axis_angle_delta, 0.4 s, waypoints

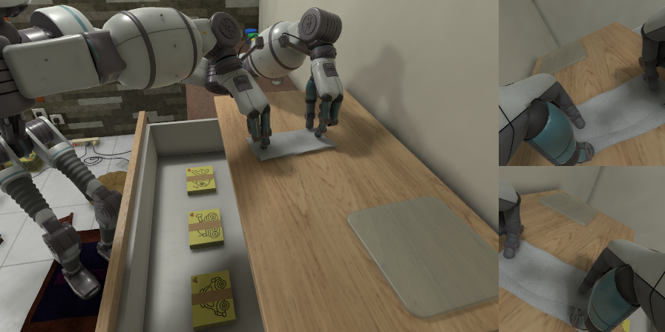R 797 228 972, 12 12 -99, 82 -58 3, 15, tips 21 33 153, 23 82 155, 9 55 93. L 889 357 972, -4 -14 -99, -81 59 -5, 14, tips 21 -34 154, 23 -82 155, 9 -54 93. Camera 1126 -306 1377, -44 65 -62, 83 56 1

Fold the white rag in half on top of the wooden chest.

right position: 0.0 0.0 -0.3; rotation: 0.43 0.90 0.01 1.0; gripper: 0.0; thumb: 0.2 1.7 -0.4; index: 0.2 -1.5 -0.4; middle: 0.0 -0.1 -0.2
left position: 0.1 0.1 -0.3; rotation: 0.43 0.90 0.01 1.0; gripper: 0.0; thumb: 0.1 -1.5 -0.4; index: 0.2 1.3 -0.3; middle: 0.0 0.0 -0.2
